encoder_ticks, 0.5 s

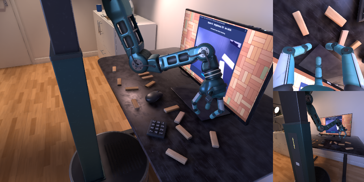R joints 43 17 97 -23 -82 -145, 372 -334 817, 0 1 -100, -15 99 1, 47, tips 0 -31 152, 28 16 152, -28 16 152. Torso joints 655. Base. Camera -106 -748 1282, 31 78 -55, 93 -37 0
2543,2244,3150,1786,1118,393,47,0,-31,152,28,16,152,-28,16,152,655,0,0,2048

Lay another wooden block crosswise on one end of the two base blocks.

2631,2369,2909,1751,1214,476,47,0,-32,153,28,16,153,-28,16,152,655,0,0,2048
